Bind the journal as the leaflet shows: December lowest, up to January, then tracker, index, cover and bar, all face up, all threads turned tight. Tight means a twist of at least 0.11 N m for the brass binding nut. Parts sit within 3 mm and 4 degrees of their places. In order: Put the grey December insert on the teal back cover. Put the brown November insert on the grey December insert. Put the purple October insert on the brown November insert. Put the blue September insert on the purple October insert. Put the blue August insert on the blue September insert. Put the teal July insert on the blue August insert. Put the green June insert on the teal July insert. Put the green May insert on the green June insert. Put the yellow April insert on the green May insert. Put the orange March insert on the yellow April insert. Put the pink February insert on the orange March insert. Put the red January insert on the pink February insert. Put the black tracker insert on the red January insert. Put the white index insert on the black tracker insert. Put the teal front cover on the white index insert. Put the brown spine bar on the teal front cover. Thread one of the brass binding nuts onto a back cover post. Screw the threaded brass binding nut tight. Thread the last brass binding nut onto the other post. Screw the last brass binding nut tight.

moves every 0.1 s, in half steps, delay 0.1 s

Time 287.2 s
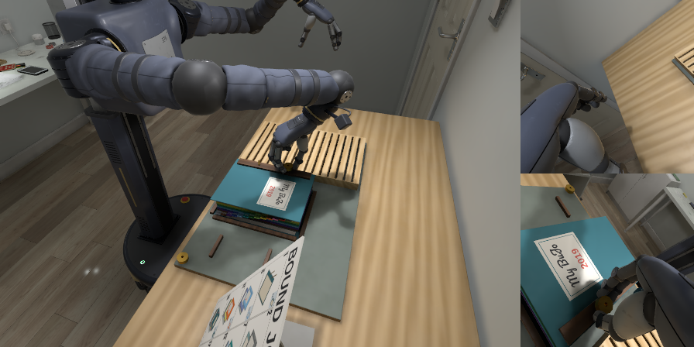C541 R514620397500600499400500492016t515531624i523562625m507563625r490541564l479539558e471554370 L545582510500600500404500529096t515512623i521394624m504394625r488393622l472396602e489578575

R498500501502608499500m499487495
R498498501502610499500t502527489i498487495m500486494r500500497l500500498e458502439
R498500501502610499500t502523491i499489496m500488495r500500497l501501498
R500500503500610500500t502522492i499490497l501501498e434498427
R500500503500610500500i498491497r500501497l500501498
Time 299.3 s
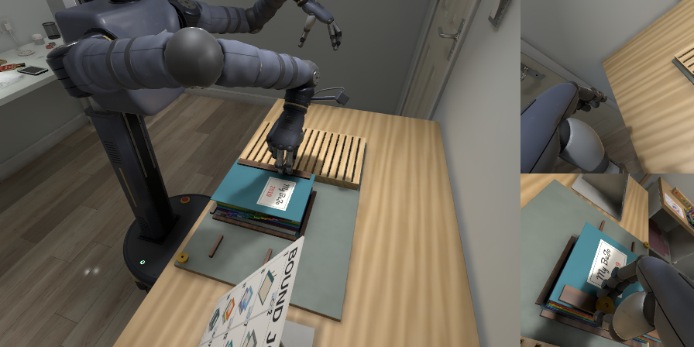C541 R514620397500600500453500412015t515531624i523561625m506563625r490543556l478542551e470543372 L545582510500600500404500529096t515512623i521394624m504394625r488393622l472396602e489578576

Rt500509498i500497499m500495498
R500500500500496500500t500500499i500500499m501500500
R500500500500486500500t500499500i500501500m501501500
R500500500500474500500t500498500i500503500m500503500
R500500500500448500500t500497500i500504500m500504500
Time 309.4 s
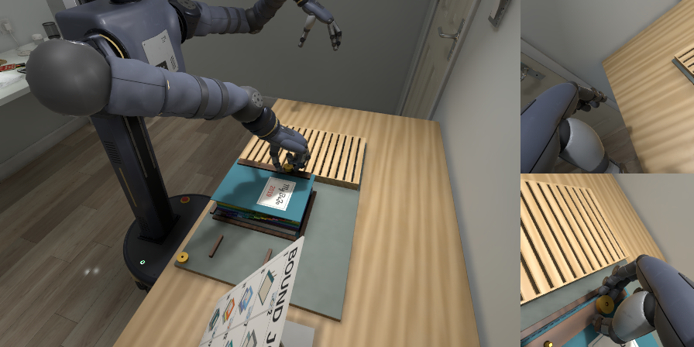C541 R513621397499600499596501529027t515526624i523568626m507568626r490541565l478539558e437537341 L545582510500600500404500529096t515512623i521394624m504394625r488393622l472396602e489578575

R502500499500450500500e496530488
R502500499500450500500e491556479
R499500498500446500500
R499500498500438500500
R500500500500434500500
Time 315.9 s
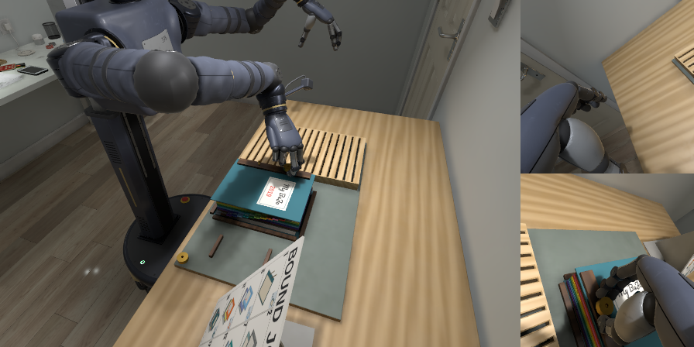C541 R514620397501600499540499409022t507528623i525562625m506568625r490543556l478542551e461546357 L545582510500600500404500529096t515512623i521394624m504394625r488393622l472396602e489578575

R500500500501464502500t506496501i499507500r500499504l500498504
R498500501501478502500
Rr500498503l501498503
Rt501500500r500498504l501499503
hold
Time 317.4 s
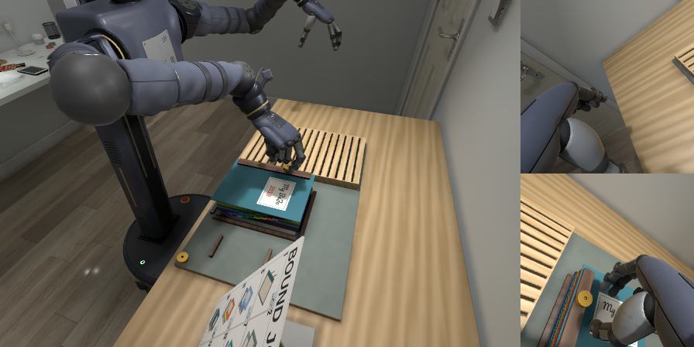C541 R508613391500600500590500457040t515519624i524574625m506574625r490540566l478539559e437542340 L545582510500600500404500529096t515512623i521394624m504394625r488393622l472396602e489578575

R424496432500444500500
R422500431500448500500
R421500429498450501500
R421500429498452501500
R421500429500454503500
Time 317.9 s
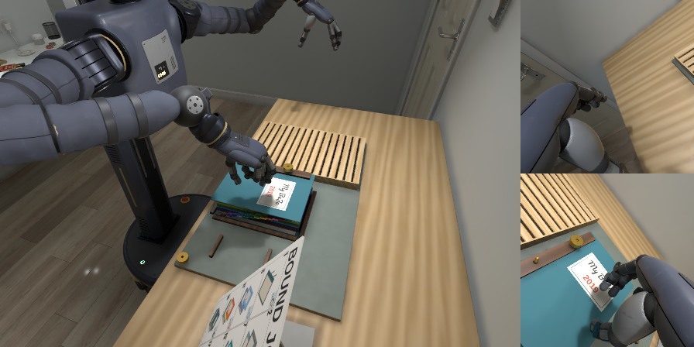C541 R488612374501600500600499508040t515519624i524574625m506574625r490540566l478539559e396553328 L545582510500600500404500529096t515512623i521394624m504394625r488393622l472396602e489578575

R423500428500452500500
R424502430500450500500
R424506432498448501500e435548527
R425512434498442501500
R433526438498434501500
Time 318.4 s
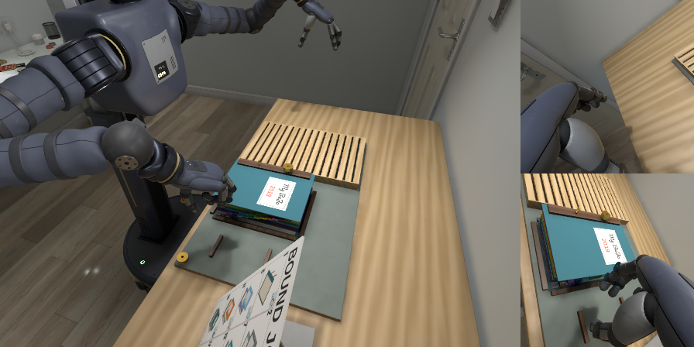C541 R467612355501600500587499550040t515519624i524574625m506574625r490540566l478539559e368568335 L545582510500600500404500529096t515512623i521394624m504394625r488393622l472396602e489578576

R440544445500430503500
R457556460498430504500
R473558475497434502500
R488546487498450501500
R496530495498470501500
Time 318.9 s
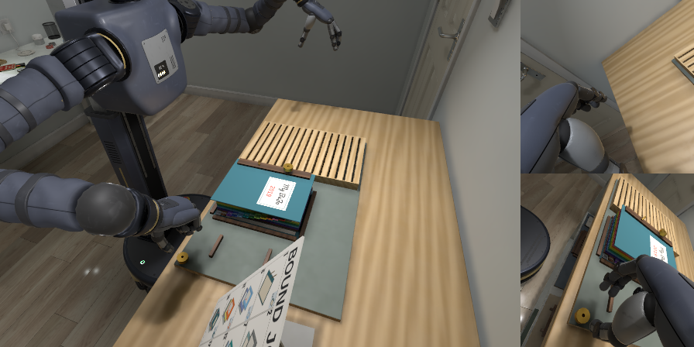C541 R453624343501600500543500590040t515519624i524574625m506574625r490540566l478539559e369567334 L545582510500600500404500529096t515512623i521394624m504394625r488393622l472396602e489578576

R500514500498486501500
hold
hold
R500500500500500500500
R499506498
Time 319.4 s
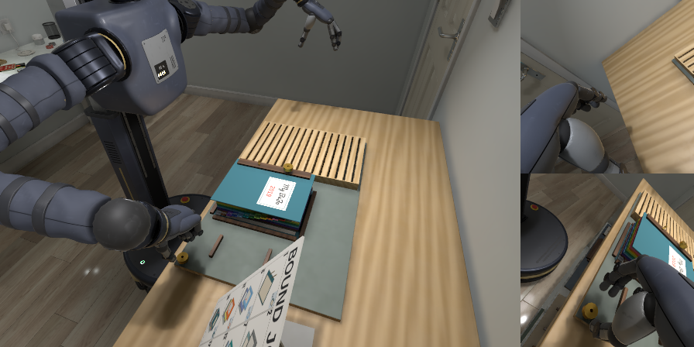C541 R452628342500600500529500596040t515519624i524574625m506574625r490540566l478539559e374565332 L545582510500600500404500529096t515512623i521394624m504394625r488393622l472396602e489578576

R499514498
R499524498
R499532498500498500500
R499532498
R500528500500500500500
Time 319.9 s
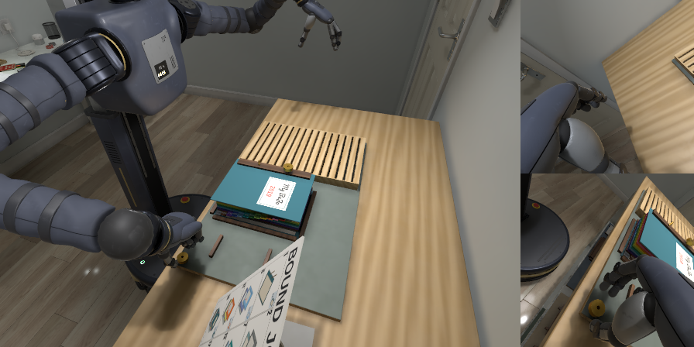C541 R452634342500600500528500596040t515519624i524574625m506574625r490540566l478539559e375564332 L545582510500600500404500529096t515512623i521394624m504394625r488393622l472396602e489578576

R500520500
R500510500
R500504500
hold
hold
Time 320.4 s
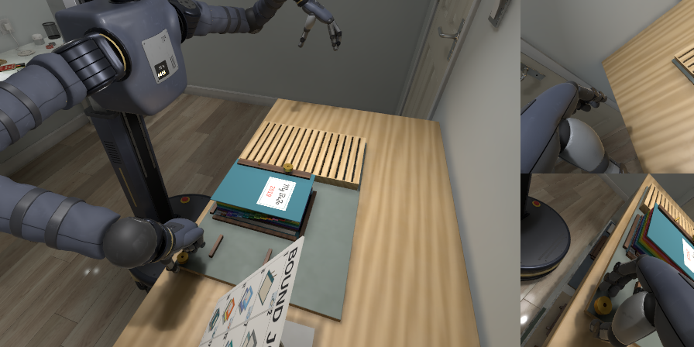C541 R452637342500600500529500596040t515519624i524574625m506574625r490540566l478539559e376563331 L545582510500600500404500529096t515512623i521394624m504394625r488393622l472396602e489578576

hold
Rt500508500i500492500m500491500
Rt500512500i500488500m500488500
Rt500512500i500488500m500488500
Rt500504499i499498500m500498499
Rt501514496i499495498m500493497r500500498l500500499
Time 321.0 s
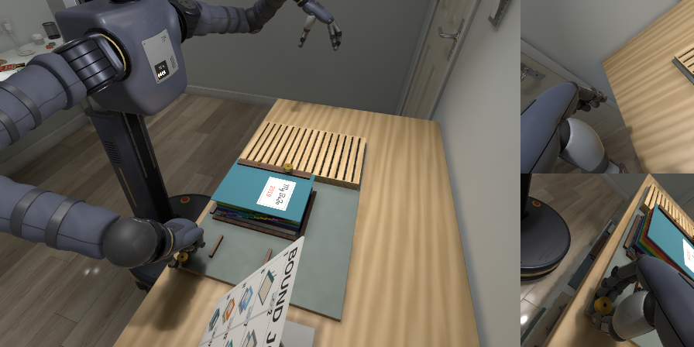C541 R452637342500600500529500596019t515529625i524563625m506563626r490540566l478539559e376563331 L545582510500600500404500529096t515512623i521394624m504394625r488393622l472396602e489578576

Rt502525490i498490496m499488494r500500497l501500497
Rt503529488i498486495m499485493
Rt503528488i498486495m499485493r500500497l501501497
Rt502528488i497484494m500484493r500500497
Rt501528488i497483494m500483493l500500498
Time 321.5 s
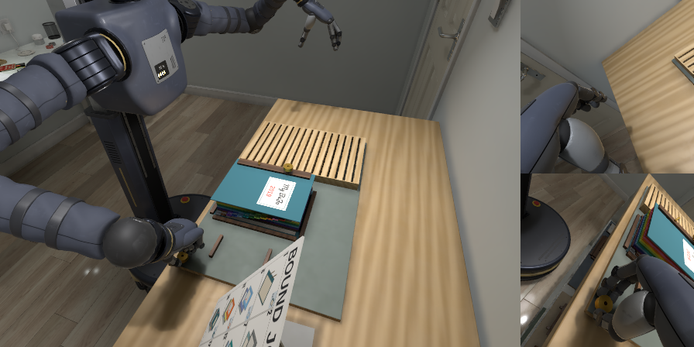C541 R452637342500600500529500596014t517533623i524563625m505563625r490540562l479540556e376563331 L545582510500600500404500529096t515512623i521394624m504394625r488393622l472396602e489578576

Rr500500497l500500498
Rt501530487m501484492l500500498
Rr500501497l500501498
R500496500t500528488i498486495m501485493l500501498
R500492500t500527489m499486493
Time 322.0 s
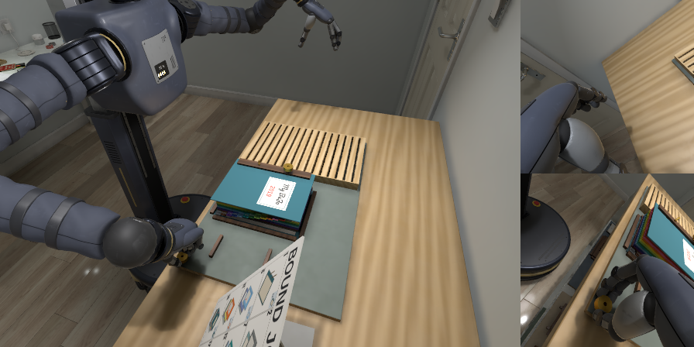C541 R452637342500600500529500596015t517532623i524562625m506562625r490541558l479541553e376563331 L545582510500600500404500529096t515512623i521394624m504394625r488393622l472396602e489578576

R501478502500498500500t500526489i497487495r499501499l500501499
R501462502500494500500t500525490i497488496m499486494l500501499
R502446506500480500500t500524491m500487494r500501499
R506434511500462500500r500501499
R515432519500444500500
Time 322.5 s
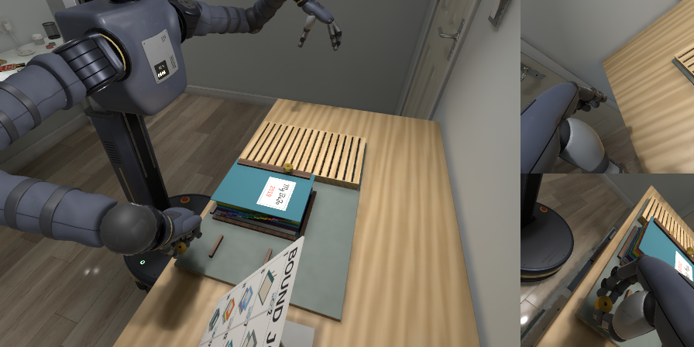C541 R452628343501600500518500598015t516532623i524562625m505562625r490542556l478542551e376563331 L545582510500600500404500529096t515512623i521394624m504394625r488393622l472396602e489578576

R523434530501430502500
R534444547501426502500t499523491r500501500e592466485
R544460565500426500500e602468493
R549480578500430500500i498489496e611462501
R556490583500438500500
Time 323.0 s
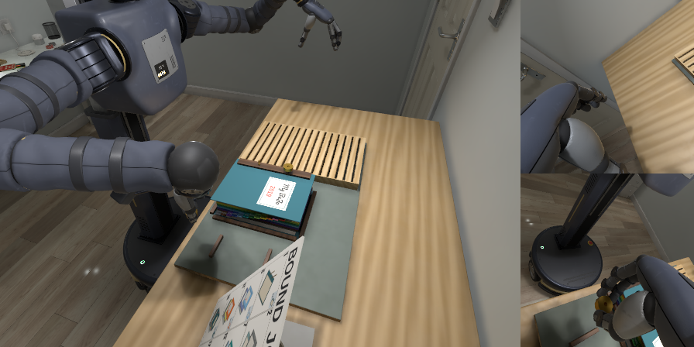C541 R461614355501600500455500589015t516532624i524562625m505562625r490543556l478542551e396555328 L545582510500600500404500529096t515512623i521394624m504394625r488393622l472396602e489578576

R558496586498442501500
R561500590500444500500
R561500590500444500500e625480543
R561500590500442500500e626478557
R561500590502440499500e620476569
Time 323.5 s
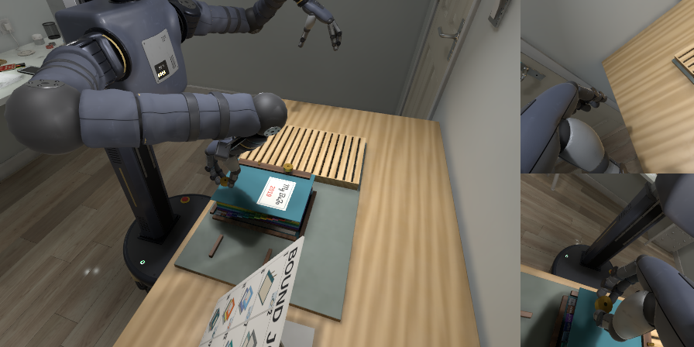C541 R477613378500600500415500553015t516532624i524562625m505562625r490543556l478542551e429547335 L545582510500600500404500529096t515512623i521394624m504394625r488393622l472396602e489578576

R561500590502438499500e611482576
R555500582500432500500e604492584
R547502572500428500500e589498583
R537504555500426497500e566502570
R524506535500428497500e544496555
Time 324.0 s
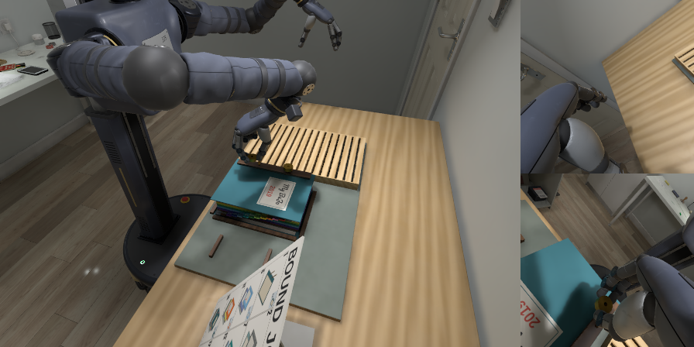C541 R492613400500600500400500492015t516532624i524562625m505562625r490543556l478542551e458544356 L545582510500600500404500529096t515512623i521394624m504394625r488393622l472396602e489578576

R512506519500440500500
R503504508500458500500
R500502500499476498500
R500500497499490498500t498523491i497488496
hold
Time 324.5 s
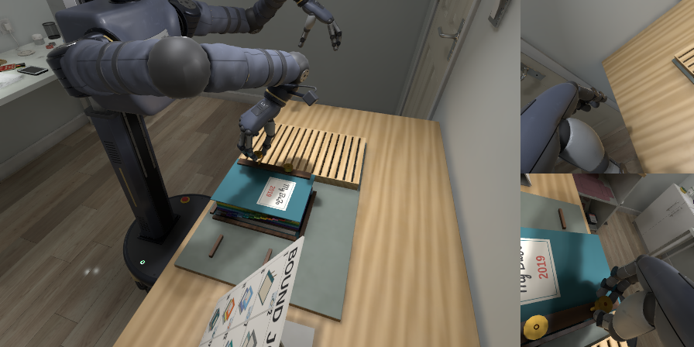C541 R494615404500600500412500453015t515532624i524562625m505562625r490543556l478542551e465544364 L545582510500600500404500529096t515512623i521394624m504394625r488393622l472396602e489578576

hold
R501502502
R503504500500500503500
R503508500
R502510499500500503500t502523491i498489496
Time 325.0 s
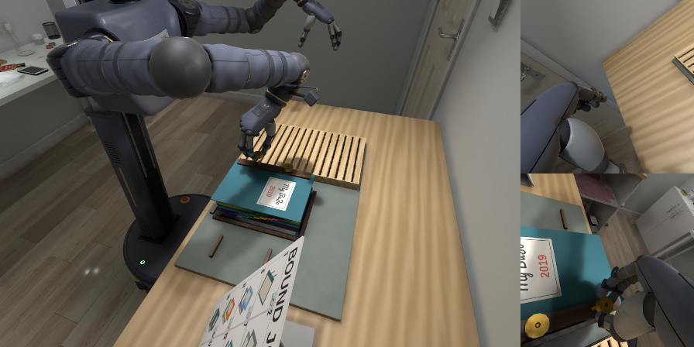C541 R495615404499600500412499452015t512532623i524561625m505563625r490543556l478542551e466544365 L545582510500600500404500529096t515512623i521394624m504394625r488393622l472396602e489578576

R500512500
R500512500
R500512500
R500512500
R500514500t504524491
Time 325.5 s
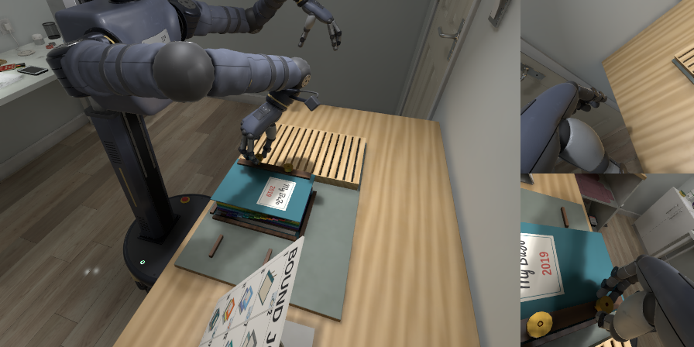C541 R495618404498600499412498452014t512532623i524561624m505563625r490543556l478542551e467546365 L545582510500600500404500529096t515512623i521394624m504394625r488393622l472396602e489578576

R502514499
R502514499i498488496m501485493
hold
Rt506525490m500485493
hold
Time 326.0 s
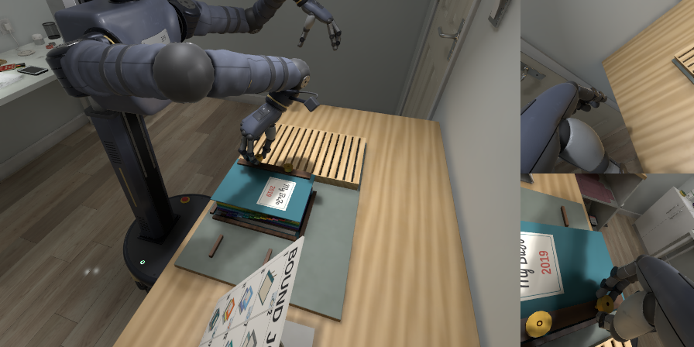C541 R495618404498600499412498452014t512533623i525561624m507563625r490543556l478542551e467546365 L545582510500600500404500529096t515512623i521394624m504394625r488393622l472396602e489578576

Rt506524491i497489496
R502508499
R502504499
R502496496t506525490
R500488497e497488500
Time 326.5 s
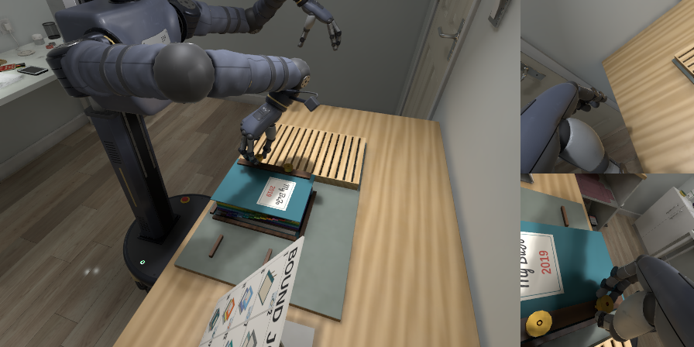C541 R495618404498600499412498452014t513532623i524561624m505562625r490543556l478542551e467546365 L545582510500600500404500529096t515512623i521394624m504394625r488393622l472396602e489578576

R500482500i497487495e497486500
R498478501e497488500
R500482500t502525490m500488495e497490500
R500490500e497492500
R500496500
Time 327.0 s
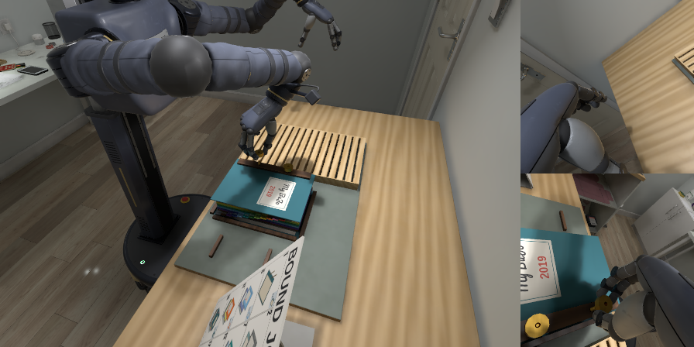C541 R495614404498600500412498452014t516532624i524562625m505561624r490543556l478542551e466544365 L545582510500600500404500529096t515512623i521394624m504394625r488393622l472396602e489578576

hold
hold
R500502500502500503500t501524491m500489495
R500504500505500506500
R500508497508500507500
R500510497508502507500
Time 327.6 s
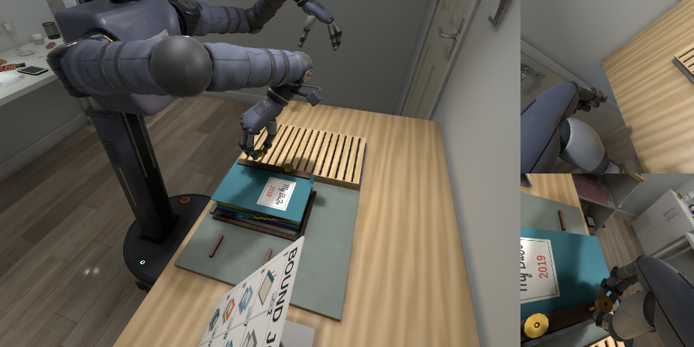C541 R495614404496600501412497452014t516532624i524562625m505561625r490543556l478542551e466544365 L545582510500600500404500529096t515512623i521394624m504394625r488393622l472396602e489578576

R499512498505502506500
R500512500502500503500
R500508500
R500506500
hold
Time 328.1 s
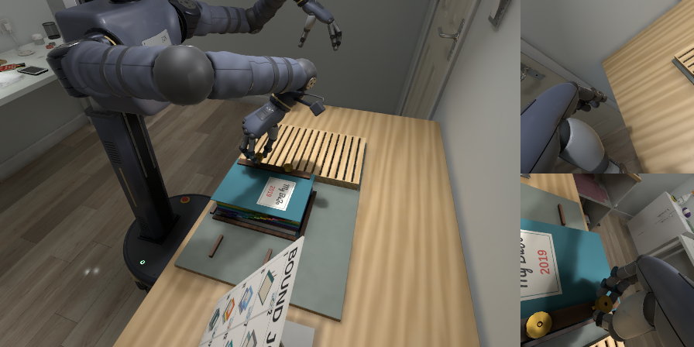C541 R495617404492600505412495452014t516532624i524562625m505561625r490543556l478542551e466547365 L545582510500600500404500529096t515512623i521394624m504394625r488393622l472396602e489578576

hold
hold
R500502500t500523491i497488495
R500504500
R500506500
R500508500t501525490i497487495
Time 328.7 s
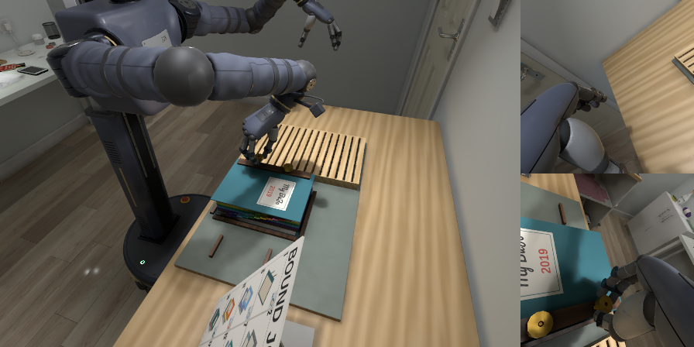C541 R495618404492600505412496452014t515532624i524562624m505561625r490543556l478542551e466547365 L545582510500600500404500529096t515512623i521394624m504394625r488393622l472396602e489578576

R500510500
R500510500t502526489i497486495m500487494
R498508501
R498504501t502527489
R498502501501500502500m501487494
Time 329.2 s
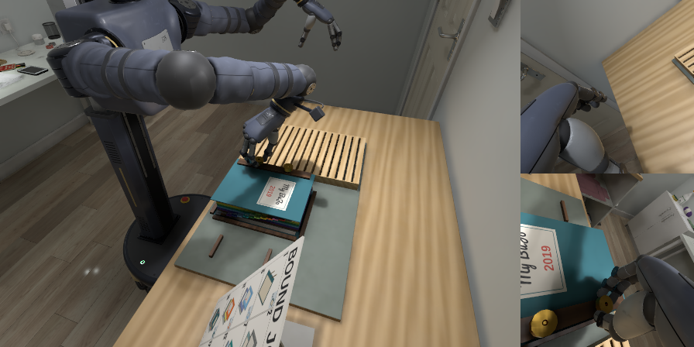C541 R495620403492600505412496452014t515532624i523562624m505561625r490543556l478542551e467549365 L545582510500600500404500529096t515512623i521394624m504394625r488393622l472396602e489578576

hold
hold
hold
R498502501500510500500t502526490m500488495
R497500500500524500500e495496494
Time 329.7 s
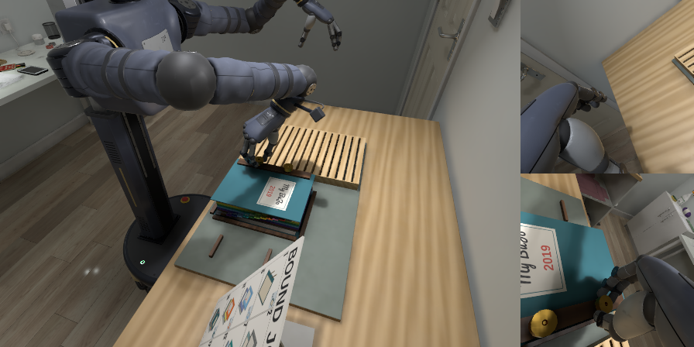C541 R495620404492599506412495453015t515532624i524562625m506562625r490543556l478542551e467549365 L545582510500600500404500529096t515512623i521394624m504394625r488393622l472396602e489578576

R497500500500544500500
R497500500500562500500
R497500500500586500500t501525490i498487495m499489495e473512461
R497502500500606500500
R497500500500614500500t501524490e440502435
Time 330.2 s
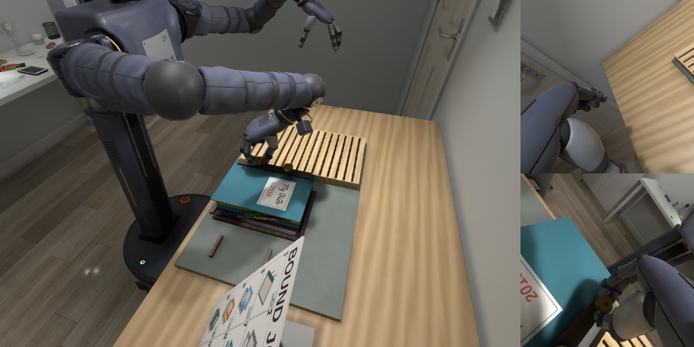C541 R495620403495600508400495498015t515532624i524562624m506562625r490543556l478542551e463550359 L545582510500600500404500529096t515512623i521394624m504394625r488393622l472396602e489578576

R496500501500616500500t502522492i497489496m500490496
R497500502500616500500t503525490i497487496m500488495e417496430
R497500502500616500500t503526490
R500500503500614500500t503526489i497487495e410486445
R500500503500612500500
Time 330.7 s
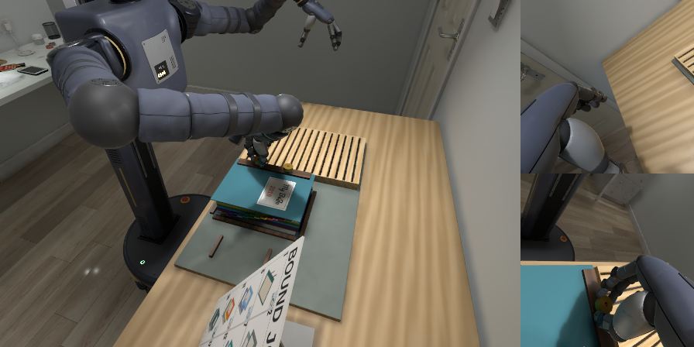C541 R494620403505600507451496587014t514532624i524561625m506561625r490543556l478542551e444550342 L545582509500600500404500529096t515512623i521394624m504394625r488393622l472396602e489578576

R500500503502602499500t502525490m500489495e427472470
R501500502502588499500
R502500503499576498500
R502500503499558498500e487444510
R504500502502542499500t503526489
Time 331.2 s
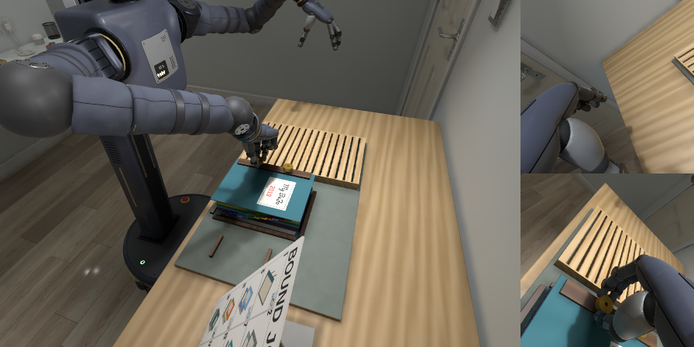C541 R494620403509600500541496591015t514532624i524561624m506561625r490543556l478542551e427541335 L545582510500600500404500529096t515512623i521394624m504394625r488393622l472396602e489578576

R503500500500534500500
R503500500500530500500e512446526
R503500500498530501500e508470517
R501500502500532503500t504524491i497488496m500489496e500500500
R501500502500532500500t504527489i497487495m500488495
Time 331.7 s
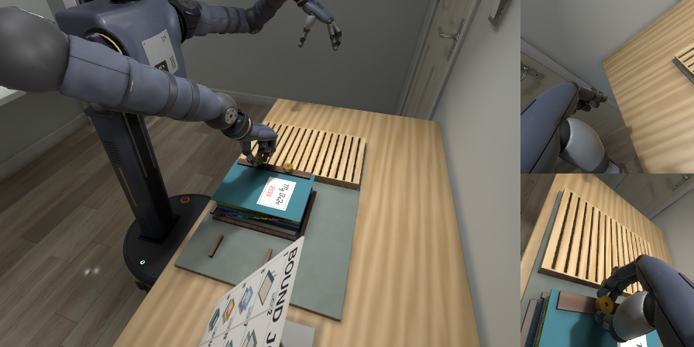C541 R494620404509600497567496574015t514532623i524561624m506562625r490543556l478542551e427529340 L545582510500600500404500529096t515512623i521394624m504394625r488393622l472396602e489578576

R500502503500544500500e486576468
R501502502498564501500e489604463
R503500500500578500500t506527489e510600480
R504500499499588498500
R504500499500600500500
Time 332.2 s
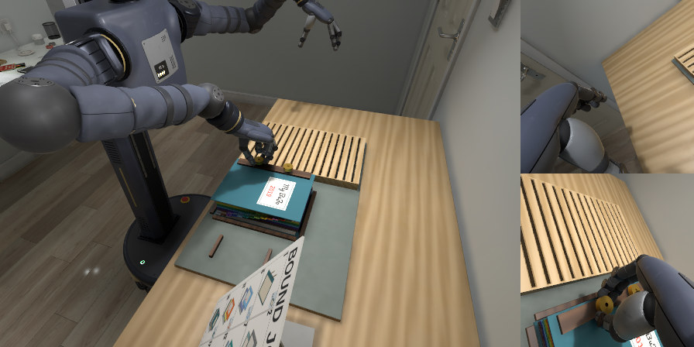C541 R494620404506600494595496530015t514532623i523561624m506562625r490543556l478542551e426546334 L545582509500600500404500529096t515512623i521394624m504394625r488393622l472396602e489578576

R504500499498608501500
R504500499498614501500
R504500499497618500500e616514583
R503500500497618502500e603484590
R502500499498618504500e586444600
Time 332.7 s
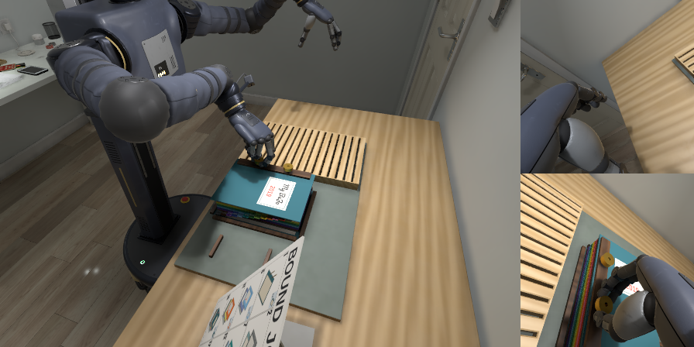C541 R494620404499600492583496444015t515531624i523561624m506561625r490543556l478542551e451552347 L545582510500600500404500529096t515512623i521394624m504394625r488393622l472396602e489578576

R502500499497618502500e565424596
R500500497497618502500e547440585
R500500497497618502500e533458570
R500500497500592503500
R500500500500546503500
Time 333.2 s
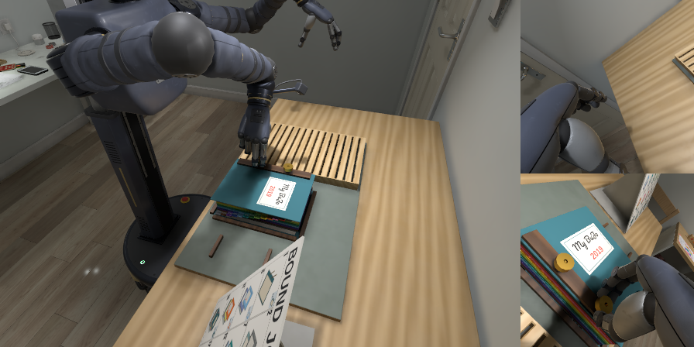C541 R495620404491600497481495402015t515532624i523562624m506562625r490543556l478542551e467537370 L545582510500600500404500529096t515512623i521394624m504394625r488393622l472396602e489578576

R499500498501514502500
hold
hold
R500500500500498503500t501514496i499493498m500494498
R500500500500494503500t499500500i500499500m500499500
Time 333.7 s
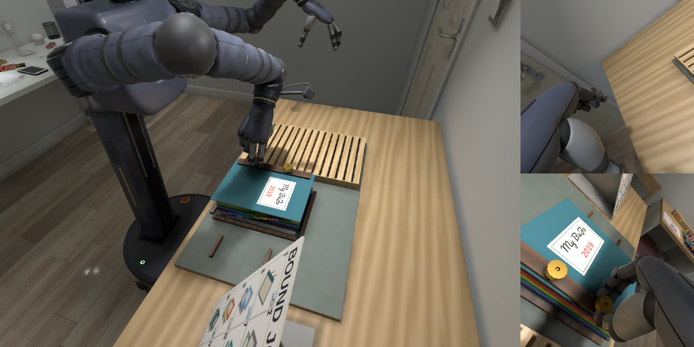C541 R495620404491600498470496405015t515532624i523562624m506561625r490543556l478542551e468538371 L545582510500600500404500529096t515512623i521394624m504394625r488393622l472396602e489578576

R500500500500480500500t500498500i500501500m500501500e497488502
R498500501500462500500t500498500i500503500m500503500
R498500501500432500500t500497500i500504500m500504500
R498500501502406499500
R497500500502392499500i499500500e466470465
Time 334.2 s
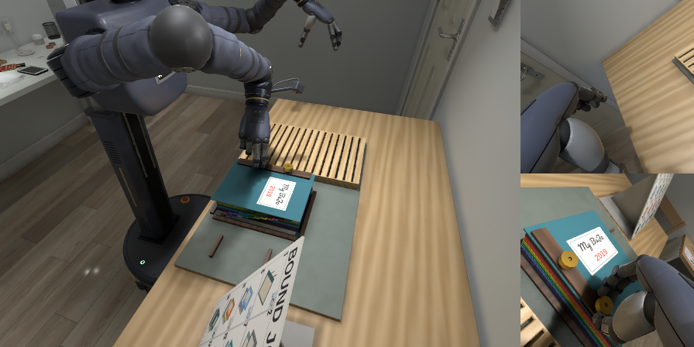C541 R495620404491599495500495400022t515528624i524565625m506565625r490543556l478542551e466535370 L545582510500600500404500529096t515512623i521394624m504394625r488393622l472396602e489578575

R497498500502390499500
R497498500503390500500t500499500i500500501m500501500r500498503l500498504
R498500501504390499500i501502500r500497504l500499503e422510411
R498500501504390499500i501502500m500501500r500498506l501498506e403540393
R498500497504392499500l500500503
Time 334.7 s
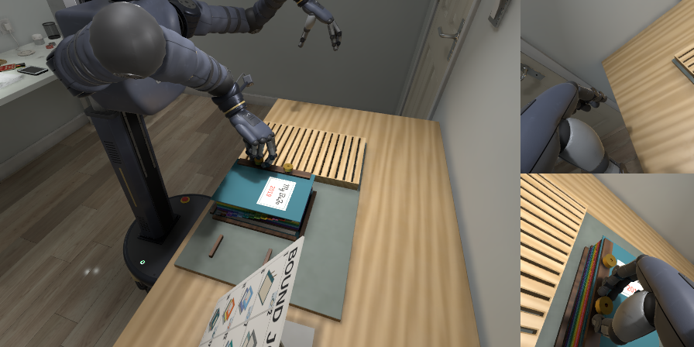C541 R495620404498600492585497447025t515526624i524566625m506567625r490541559l478541553e452531355 L545582510500600500404500529096t515512623i521394624m504394625r488393622l472396602e489578576

R499500496504394499500l500500503
R499500498503400500500r500500502l500500502
R502498499503422500500r500500502e445482481
R503498498503446500500r500500502
R503500498503460500500r500500502l501500501
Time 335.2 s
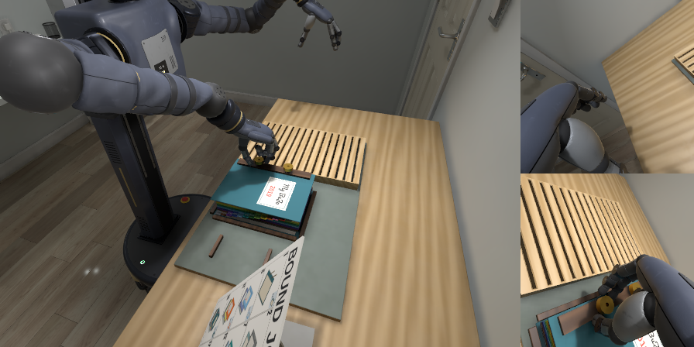C541 R494620404504600496592498540026t515526624i524567625m506567625r490540564l478540558e429534338 L545582510500600500404500529096t515512623i521394624m504394625r488393622l472396602e489578576

R502500499503464500500
R500500497501466502500l500499501e506466518
R500500497500466500500l500499501e502486509
R500500500500466500500e500510497
R502500499500464500500
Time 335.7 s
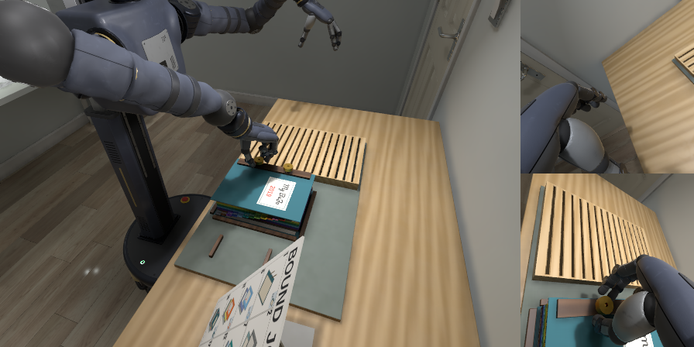C541 R494620404504600498574498568026t515526624i524567625m506567625r490540566l478539560e429527341 L545582510500600500404500529096t515512623i521394624m504394625r488393622l472396602e489578576

R500500500500464500500e489556473
R500500500501464502500
R499500498501464502500e492568476
R500500500500464500500e497558482
R500500500500452500500e511562492
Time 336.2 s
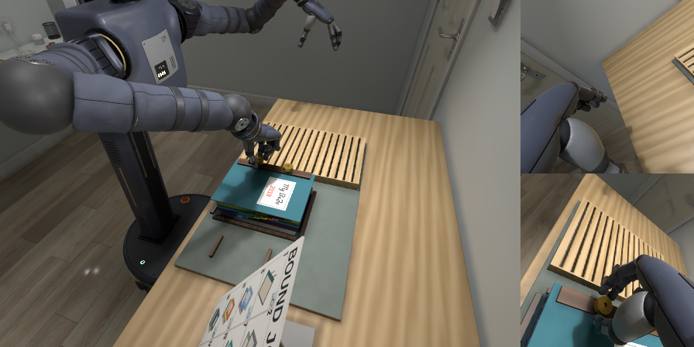C541 R495620404503600500548498588026t515526624i524567625m506567625r490540566l479539560e427540336 L545582510500600500404500529096t515512623i521394624m504394625r488393622l472396602e489578576

R500500500500428503500e530572500
R499500498500406503500
R500500500500394503500
R503500500498390501500
R501500502498390501500e587506555
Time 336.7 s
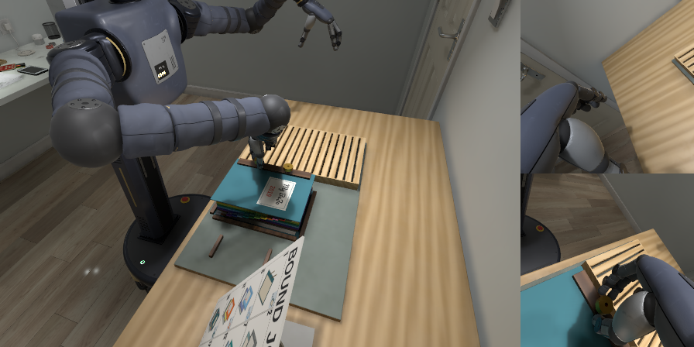C541 R494620403501600502473499596026t515526624i524567625m506567625r490540566l479539560e437555338 L545582509500600500404500529096t515512623i521394624m504394625r488393622l472396602e489578576

R500500500498390501500
R502498499497388500500e577486565
R502500499496388498500e572478568
R502500499496388498500
R502500499496388498500e547488555
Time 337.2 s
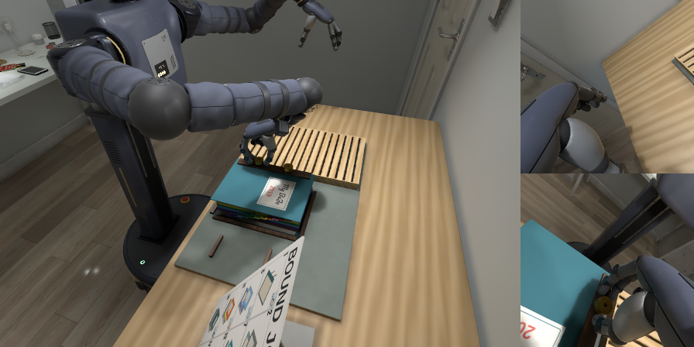C541 R494620404499600502404499527026t515526624i524567625m506567625r490540566l479539560e458555353 L545582510500600500404500529096t515512623i521394624m504394625r488393622l472396602e489578576

R502500499496390498500e535468549
R502498499497404500500e527460542
R502498499498444501500
R500498500500480500500
R499502498
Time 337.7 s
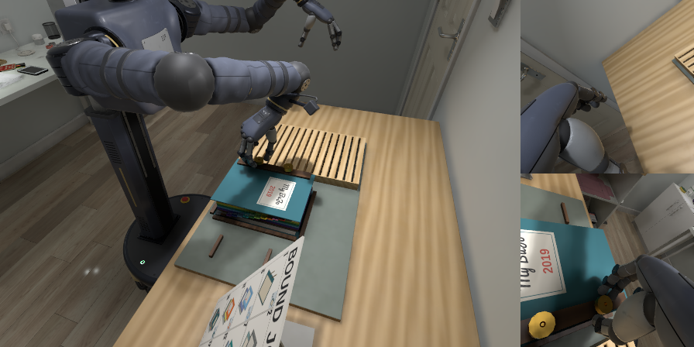C541 R495620404499600500411499454026t515526624i524567625m506567625r490540566l479539560e466549364 L545582510500600500404500529096t515512623i521394624m504394625r488393622l472396602e489577576

hold
hold
R500498500499504498500t500501500m500498500
R500498500498506497500t500504500i500496500m500495500
R500498500499506498500
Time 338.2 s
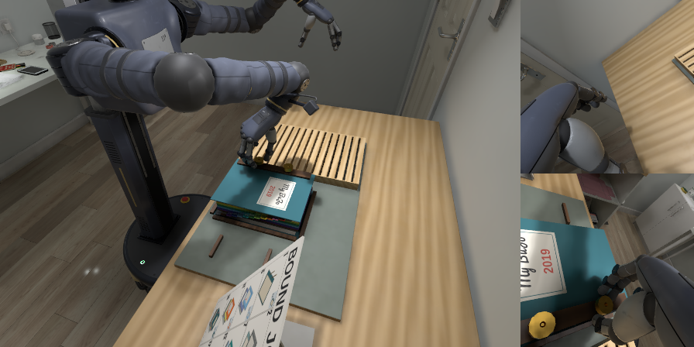C541 R495620403500600500411500454025t515526624i524567625m506566625r490540566l479539560e466549364 L545582510500600500404500529096t515512623i521394624m504394625r488393622l472396602e489577576

R500498500500508500500t500503500m500495500
R500500500500522500500t500503500i500496500m500500499e495494496
R500500500502538499500t501505499i499498500m500497499
R500500500502568499500t502516495i498493498m500492496r500500498l500501498
R499500498502594499500t504525491i498489496m500487495r500500497l501500497e474512462
